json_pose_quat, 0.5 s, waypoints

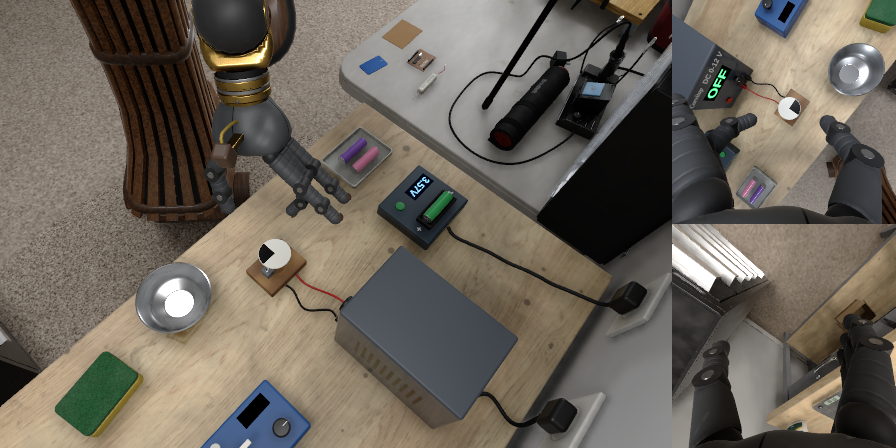R 700 -237 154, 0 0 -100, 0 100 0, 126, tips 0 -75 145, 23 74 147, 0 74 147, -23 74 147. L 665 375 182, 45 7 -89, -24 -95 -20, 73, tips 0 52 145, 23 -102 130, 0 -38 141, -23 -102 130. Camera 972 424 706, -47 7 -88, 6 100 6
{"right": {"position": [0.700, -0.237, 0.154], "rotation": [0.001, 0.000, -1.000, 0.000], "gripper": 0.126, "thumb": [0.000, -0.075, 0.145], "index": [0.023, 0.074, 0.147], "middle": [0.000, 0.074, 0.147], "ring": [-0.023, 0.074, 0.147]}, "left": {"position": [0.665, 0.375, 0.182], "rotation": [0.072, -0.961, 0.143, -0.224], "gripper": 0.073, "thumb": [0.000, 0.052, 0.145], "index": [0.023, -0.102, 0.130], "middle": [0.000, -0.038, 0.141], "ring": [-0.023, -0.102, 0.130]}}

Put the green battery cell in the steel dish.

{"right": {"position": [0.700, -0.236, 0.154], "rotation": [0.000, 0.002, -1.000, 0.000]}, "left": {"position": [0.639, 0.473, 0.183], "rotation": [0.070, -0.919, 0.232, -0.310], "gripper": 0.038, "thumb": [0.000, 0.034, 0.131], "middle": [0.000, -0.020, 0.131]}}
